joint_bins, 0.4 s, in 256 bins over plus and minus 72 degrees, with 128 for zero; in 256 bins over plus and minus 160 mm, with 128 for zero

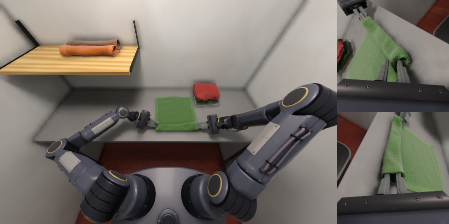R joints 23 34 -8 114 55 51 167, 425 -196 838, 24 77 -59, 80 19 57, 13. L joints 61 84 81 108 -60 57 -112, 437 80 834, 0 -81 -58, -53 49 -69, 19. Torso joints 461. Base. Head 0 52. Camera 48 0 1468, 61 0 -79, 0 -100 0

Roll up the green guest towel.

128 128 128 128 128 128 128 30 127 124 124 127 133 125 147 35 128 128 128 128 128 128
